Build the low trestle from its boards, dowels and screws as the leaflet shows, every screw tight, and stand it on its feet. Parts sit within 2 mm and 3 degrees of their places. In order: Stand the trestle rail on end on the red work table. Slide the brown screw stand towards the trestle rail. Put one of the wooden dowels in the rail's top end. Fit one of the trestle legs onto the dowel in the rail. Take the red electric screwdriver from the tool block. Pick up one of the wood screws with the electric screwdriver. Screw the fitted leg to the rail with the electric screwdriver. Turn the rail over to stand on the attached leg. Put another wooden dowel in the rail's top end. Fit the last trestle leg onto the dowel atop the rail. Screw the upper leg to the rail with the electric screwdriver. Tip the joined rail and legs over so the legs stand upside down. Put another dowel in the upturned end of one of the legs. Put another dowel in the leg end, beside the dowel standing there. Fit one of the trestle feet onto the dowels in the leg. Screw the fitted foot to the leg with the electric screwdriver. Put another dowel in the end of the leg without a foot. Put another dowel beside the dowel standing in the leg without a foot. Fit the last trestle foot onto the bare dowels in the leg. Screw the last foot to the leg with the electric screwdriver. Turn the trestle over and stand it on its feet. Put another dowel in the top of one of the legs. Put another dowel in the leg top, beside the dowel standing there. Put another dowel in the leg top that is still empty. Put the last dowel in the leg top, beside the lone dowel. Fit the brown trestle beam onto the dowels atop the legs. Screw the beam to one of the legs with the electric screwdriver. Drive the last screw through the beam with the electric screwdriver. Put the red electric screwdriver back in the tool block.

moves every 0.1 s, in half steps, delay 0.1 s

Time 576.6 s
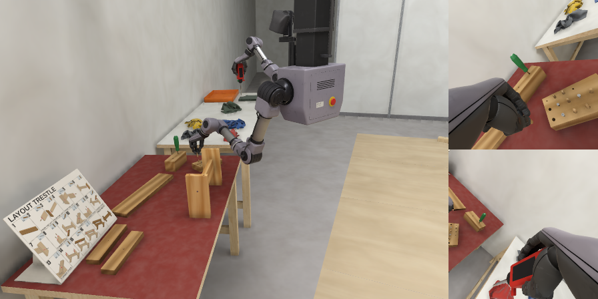C520 R517560795496599514401494514032t494520621i522563623m505571625r486578622l468566610e576562733 L443661694490600499581507442000t515459624i521447625m505445625r488458558l472460553e520644628

Rr503492499l503500500 L482454445501490502500
Rr503492499l503500500 L487468458498492501500l500500499
Rr503492499l503500500 L492480473498494501500
Rr503492499l503500500 L495490487500496500500
Rr503492499l503500500
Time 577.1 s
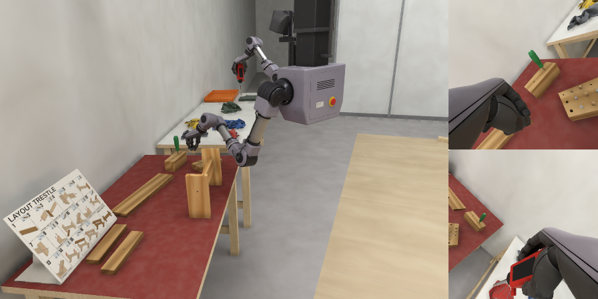C520 R517560795496599514401494514032t494520621i522563623m505571625r486578622l468566610e576562733 L440652683489599499585509449000t515459624i521447625m505445625r488457556l472460551e514644618

Rr503492499l503501500
Rr503492499l503501500
Rr503492499l503500500
R500490500r503492499l503500500e500492500 L500494500e500494500
R500476500r503492499l503500500e500478500 L500478500e500480500
R500460500r503492499l503500500e500460500 L498462501e498464501
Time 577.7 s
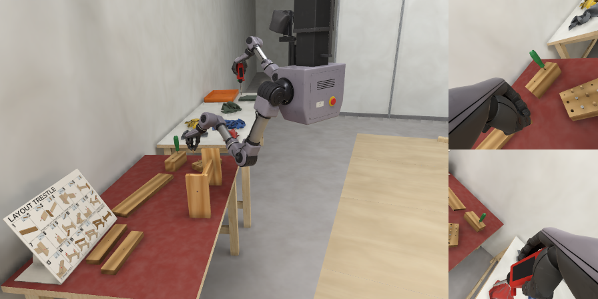C520 R517559794496599514401494514032t494520621i522563623m505571625r486578622l468566610e576562733 L440651683490599499586508449000t515459624i521447625m505445625r488457556l472460551e513643617

R498446501r503492499l503500500e500448500 L499448503e497454503
R498446501r503492499l503500500e500446500 L501448502e497454503
R500450500r503492499l503500500e500450500 L500452500e499456503
R500456500r503492499l503500500e500458500 L500458500e500458500
R500454500r503492499l503500500e500456500 L500458500e500458500
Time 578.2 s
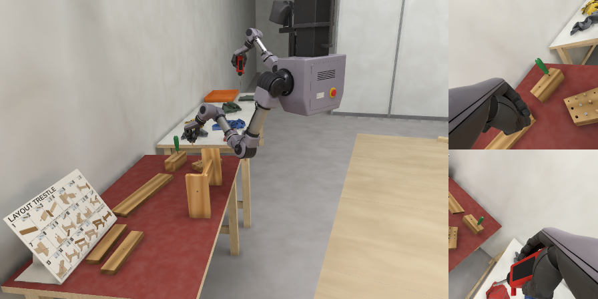C520 R517547794496599514401494514032t494520621i522563623m505571625r486578622l468566610e576550733 L440638683489599499586509449000t515459624i521447625m505445625r488457556l472460551e512633617

R501456502r503492499l503500500e500456500 L500458500e500458500
R501464502r503492499l503500500e500466500 L500466500e503460497
R500482500r503492499l503500500e500482500 Le505472496
Rr503492499l503500500
Rr503492499l503500499 L500502500
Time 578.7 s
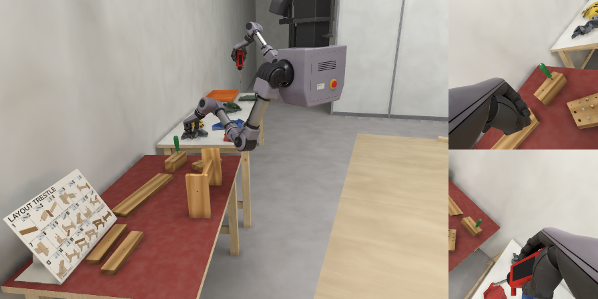C520 R517539795496599514401494514032t494520621i522563623m505571625r486578622l468566610e576541733 L440630683490599499586508449000t515459624i521447625m505445625r488457556l472460551e513623617

Rr503492499l503500499
Rr503492499l503501500
Rr503492499l503501500
Rr503492499l503501500 B499499509
Rr503492499l503500500 B496497526
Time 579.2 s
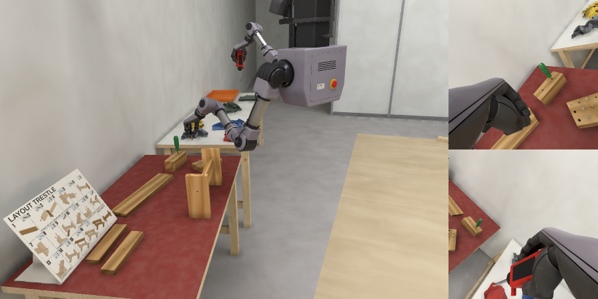C520 R516539794496599514401494513032t494520621i522563623m505571625r486578622l468566610e576541733 L440631682489599499586509449000t515459624i521447625m505445625r488457556l472460551e513623617

Rr503492499l503500500 B493494545
Rr503492499l503500500 B491492557
Rr503492499l503500500 B491491564
Rr503492499l503501500 B491492561
Rr503492499l503501500 B493494550
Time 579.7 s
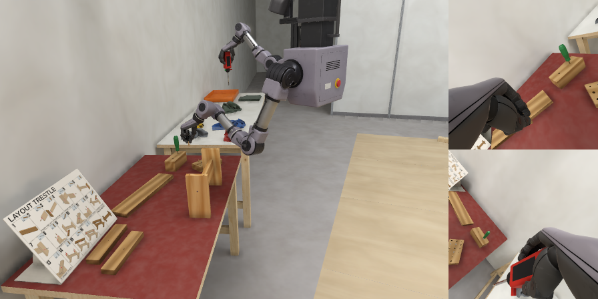C520 R493539777494599513400494496032t494520621i522563623m505571625r486578622l468566610e564541728 L438631653490599497593508465000t515459624i521447625m505445625r488457556l472460551e521623603

Rr503492499l503500500 B495496536
Rr503492499l503500500 B498498518
Rr503492499l503500500 B498498513
Rr503492499l503500500 B495498525
Rr503492499l503500500 B492496544
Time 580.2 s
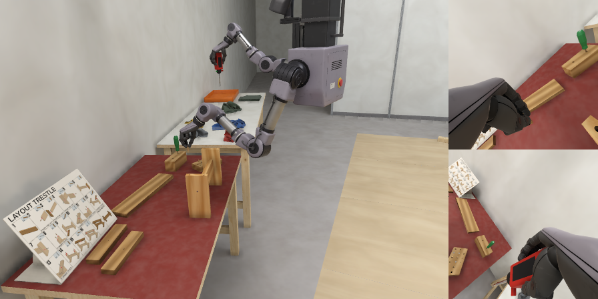C520 R482539765492599513401494485032t494520621i522563623m505571625r486578622l468566610e556541723 L439630636490599496596509475000t515459624i521447625m505445625r488457556l472460551e527623594

Rr503492499l503500500 B489495559
Rr503492499l503501500 B489494564
Rr503492499l503501500 Lt499493498m500506497 B489495561
Rr503492499l503501500 B491496551
Rr503492499l503500500 B494497533
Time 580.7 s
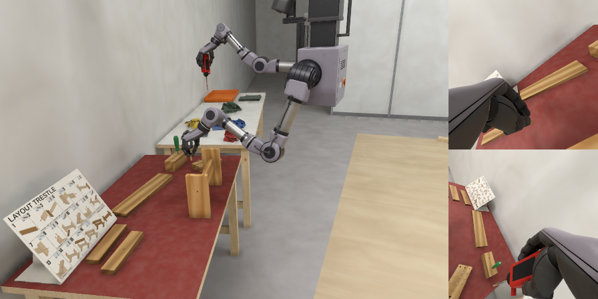C520 R462539736490599511406494465032t494520621i522563623m505571625r486578622l468566610e544541711 L447631601491599494600509495000t515459624i521447625m505445625r488457556l472460551e541623579

Rr503492499l503500500 B497498514
Rr503492499l503500500
Rr503492499l503500500
Rr503492499l503500500
Rr503492499l503500500
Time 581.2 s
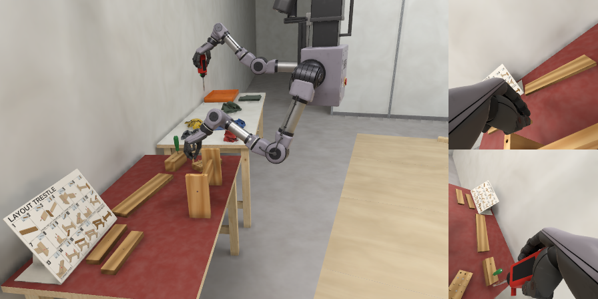C520 R459539730489599510408494462032t494520621i522563623m505571625r486578622l468566610e542541707 L450630595491599494600509499000t515459624i521447625m505445625r488457556l472460551e546623575

Rr503492499l503500500
Rr503492499l503500500
Rm500483493r503492499l503500500
Rr503492499l503500500
Rr503492499l503500500
Rr503492499l503501500
Rr503492499l503501500 L498496488500498500500
Rr503492499l503500500 L494490470500494500500
Rr503492499l503500500 L488484443499490498500
Rr503492499l503500500 L485480423501486497500
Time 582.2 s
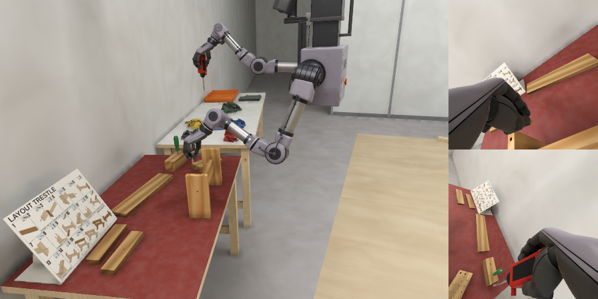C520 R459539730489599510408494462032t494520621i522563623m505571625r486578622l468566610e541541707 L449629591492599494600508502000t515459624i521447625m505445625r488457556l472460551e545622572

Rr503492499l503500500 L485486416501486497500
Rr503492499l503500499 L487498422501486497500
Rr503492499l503500499 L491506439499488498500
Rr503492499l503501500 L492506460499492498500
Rr503492499l503501500 L495506481
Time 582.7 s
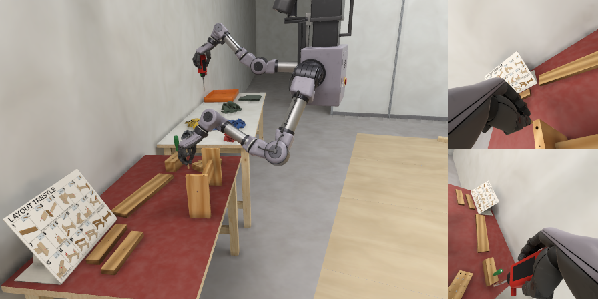C520 R459539730489599510408494462032t494520621i522563623m505571625r486578622l468565609e541541707 L446628572495600493599506514000t515459624i521447625m505445625r488457556l472460551e542615551

Rr503492499l503501500 L497502492
Rr503492499l503500500 L499500498
Rr503492499l503500500
Rr503492499l503500500
Rr503492499l503500500
Rr503492499l503500500
Rr503492499l503500500
Rr503492499l503501500
Rr503492499l503501500 L501504502
Rr503492499l503501500 L504512505502498499500
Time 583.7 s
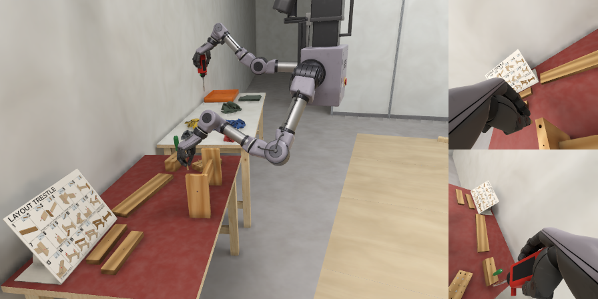C520 R459539730489599510408494462032t494520621i522563623m505571625r486578622l468566610e541541707 L446628570495600493599506514000t515459624i521447625m505445625r488457556l472460551e542614548

Rr503492499l503500500 L507518508
Rr503492499l503500500 L505520507
Rr503492499l503500500 L500520506
Rr503492499l503500500 L499516503
Rr503492499l503500500 L500514500
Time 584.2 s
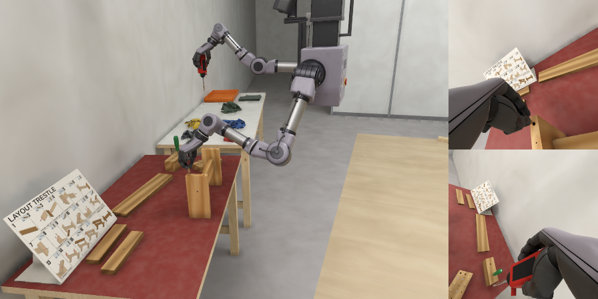C520 R459539730489599510408494462032t494520621i522563623m505571625r486578622l468566610e541541707 L446633572496600494599505515000t515459624i521447625m505445625r488457556l472460551e544616550

Rr503492499l503500500 L500510500
Rr503492499l503500500 L500508500
Rr503492499l503501500 L498508501
Rr503492499l503501500 L500508500
Rr503492499l503500500 L500508500
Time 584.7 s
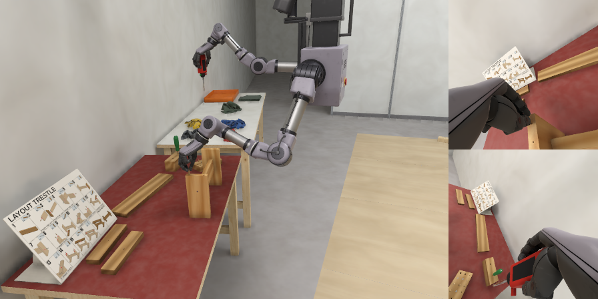C520 R459539730489599510408494462032t494520621i522563623m505571625r486578622l468566610e541541707 L446636572496600494599505515000t515459624i521447625m505445625r488457556l472460551e545616551

Rr503492499l503500500 L500508500t500492497i500501500m500507497
Rr503492499l503500500 L498510501
Rr503492499l503500500
Rr503492499l503500500
Rr503492499l503500500 L500504500
Rr503492499l503500500 L500500500
Rr503492499l503500500 L501498502
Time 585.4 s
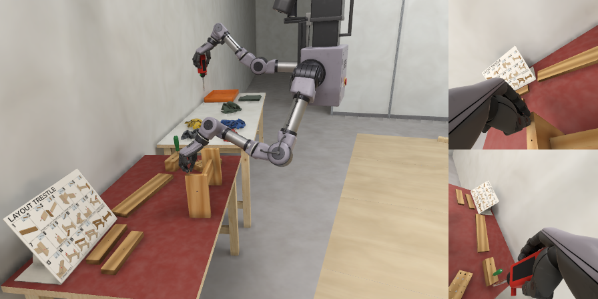C520 R459539730489599510408494462032t494520621i522563623m505571625r486578622l468566610e541541707 L446637572496600494599505515000t515460624i521447625m505446625r488457556l472460551e545617551

Rr503492499l503501500 L500496500
Rr503492499l503501500 L498496501
Rr503492499l503500500
Rr503492499l503500500
Rr503492499l503500500
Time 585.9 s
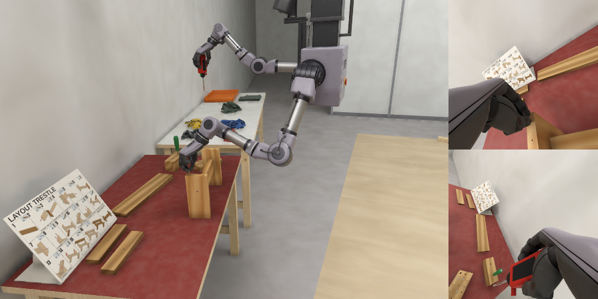C520 R459539730489599510408494462032t494520621i522563623m505571625r486578622l468566610e541541707 L447636572496600494599505515000t515460624i521447625m505445625r488457556l472460551e545617551

Rr503492499l503500500
Rr503492499l503500500
Rr503492499l503500499
Rr503492499l503500499
Rr503492499l503501500
Rr503492498l503501500 L498500501
Rr503492498l503501500 L498502501m500506497
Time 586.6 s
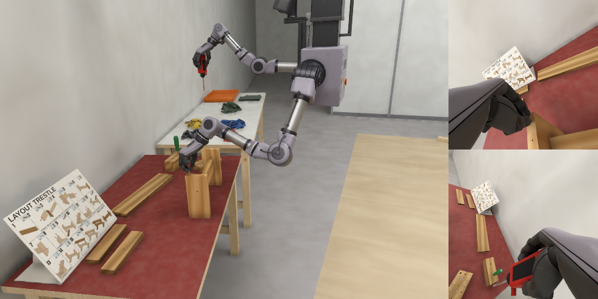C520 R459539730489599510408494462032t494520621i522563623m505571625r486578622l468565609e541541707 L447636572496600494599505515000t515460624i521447625m505445625r488457556l472460551e545616551

Rt518547484r503492499l503500500 Lt500496499m500503499
Rr503492499l503500500 L500502500t500501500i500499500m500499500
Rr503492499l503500500
Rt518547483r503492499l503500500 Lm500499500
Rr503492499l503501500 Lt500501500i500498500m500499500
Rr503492499l503501500 Lt500501500i500498500m500498500
Rr503492499l503501500 Lt500505500i501493500m500494500r500500501l500500501
Rr503492499l503500500 Lt500507500i501492500m500492500r500502505l500501504
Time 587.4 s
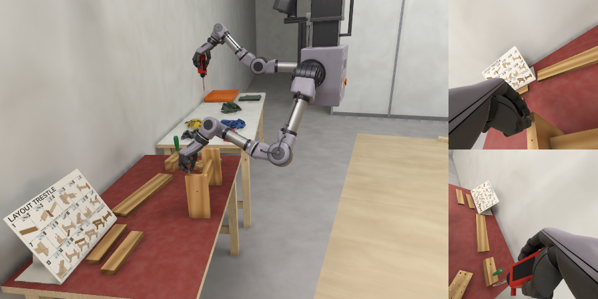C520 R459539730489599510408494462032t495520621i522563623m505571625r486578621l468566610e541541707 L447636572496600494599505515004t515462624i521445625m505442625r488457556l472460551e545617551

Rr503492499l503500500 Lm500495500r500501505l501502505
Rr503492499l503500500 Lt500503500m500499500r500501505l501502506
Rt517547483r503492499l503501500 Lr500501505
Rr503492499l503501500 Lm500501500l500500503
Rr503492499l503501500 Lr500501503
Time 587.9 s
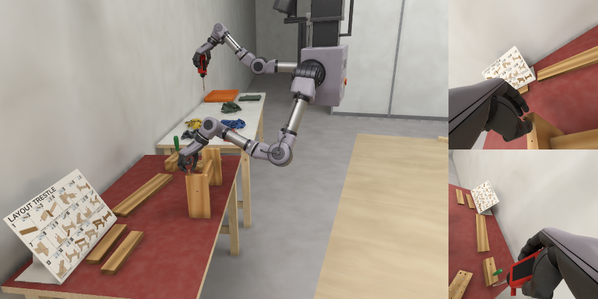C520 R459539730489599510408494462032t494520621i522563623m505571625r486578622l468566610e541541707 L447636572496600494599505515016t515469624i522437625m505437625r489459564l473462558e545617551

Rr503492499l503500500
Rr503492499l503500500
Rr503492499l503500500
Rr503492499l503501500
Rr503492499l503501500 L498490501
Rr503492499l503501500 L498474501
Rr503492499l503500500 L498456501
Rr503492499l503500500 L500446500
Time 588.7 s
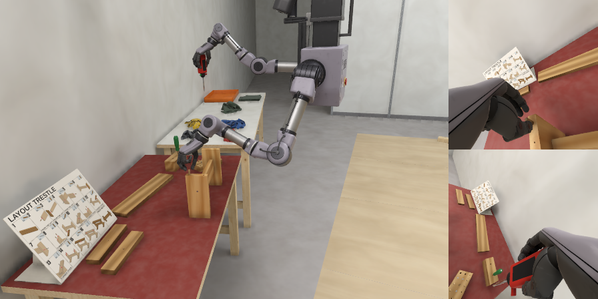C520 R459539730489599510408494462032t494520621i522563623m505571625r486578622l468566610e541541707 L446633572496600494599505515016t515469624i522437625m505437625r489460566l473462559e544616551

Rr503492499l503500500 L500450500
Rr503492499l503500500 L500466500
Rr503492499l503500500 L500480500
Rr503492499l503500500
Rr503492499l503501500
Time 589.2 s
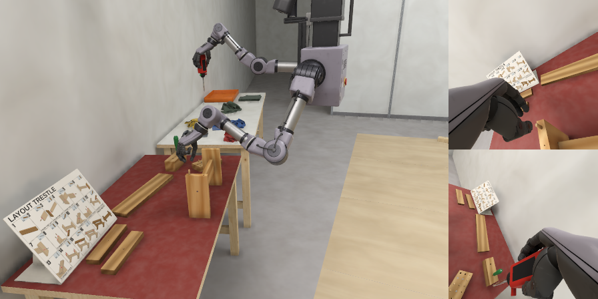C520 R459539730489599510408494462032t494520621i522563623m505571625r486578622l468565610e541541707 L446624572496600494599505515016t515469624i522437625m505437625r489460566l473462559e540613548

Rr503492499l503501500
Rr503492499l503501500
Rr503492499l503500500 B501500494
Rr503492499l503500500 B504502480
Rr503492499l503500500 B508503461
Rr503492499l503500500 B511504446
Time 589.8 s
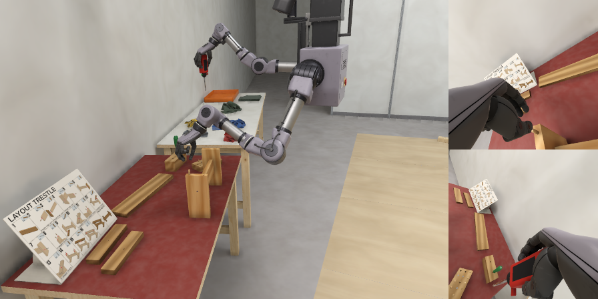C520 R462539735490599511406494465032t494520621i522563623m505571625r486578622l468566610e543541708 L444624578496600494599505512016t515469624i522437625m505437625r489460566l473462559e538613550

Rr503492499l503500500 B512504438
Rr503492499l503500500 L501500502 B512504438
Rr503492499l503500500 B510504447
Rr503492499l503500500 B507503462
Rr503492499l503501499 B504502480
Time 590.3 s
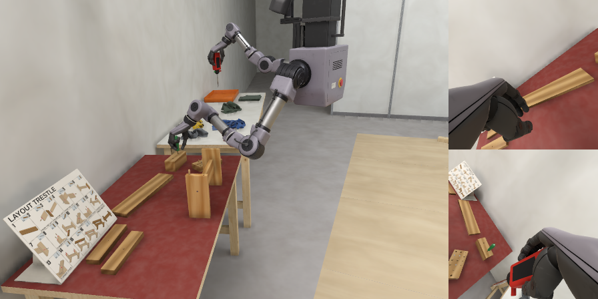C520 R481539764492599513401494485032t494520621i522563623m505571625r486578622l468565610e554541721 L431624614494600495599505491016t515469624i522437625m505437625r489460566l473462559e517613568

Rr503492499l503501499 B502501487
Rr503492499l503501500 B503503478
Rr503492498l503501500 B507505459
Rr503492498l503500500 B510506445
Rr503492499l503500500 B511507437
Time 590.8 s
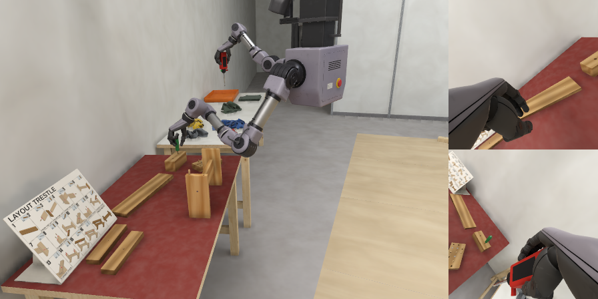C520 R492539776493599513400494495032t494520621i522563623m505571625r486578621l468566609e560541726 L427624631494600495598505481016t515469624i522437625m505437625r489460566l473462559e509613576

Rr503492499l503500500 B510507438
Rr503492499l503500500 B509506448
Rr503492499l503500500 B506504465
Rr503492499l503500500 B503502484
Rr503492499l503501500
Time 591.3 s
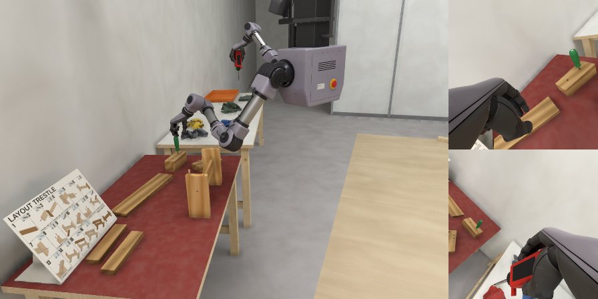C520 R515539794496599514401494513032t494520621i522563623m505571625r486578621l468565610e574541733 L425624663493600496593505464016t515469624i522437625m505437625r489460566l473462559e495613596

Rr503492499l503501500
Rr503492499l503501500
Rr503492499l503500500
Rr503492499l503500500
Rr503492499l503500500
Rr503492499l503501500
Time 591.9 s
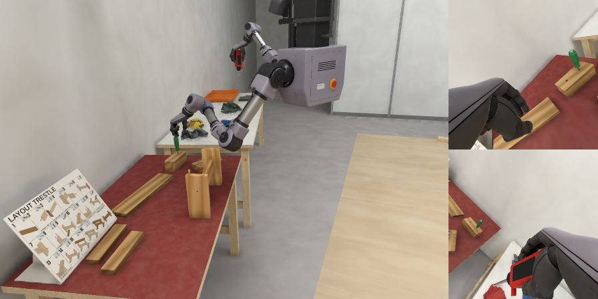C520 R514539794496599514401494512032t494520621i522563623m505571625r486578622l468566610e574541733 L425624663493600497593505464016t515469624i522437625m505437625r489460566l473462559e495613596

Rr503492499l503501500
Rr503492499l503500500
Rr503492499l503500500
Rr503492499l503500500 L505508507500502500500
Rr503492499l503500500 L514520521500508500500
Rr503492499l503500500 L524538538500516500500
Rr503492499l503501500 L532554552500522500500
Rr503492499l503501500 L539564562500526500500
Rr503492499l503501500 L543568567500528500500
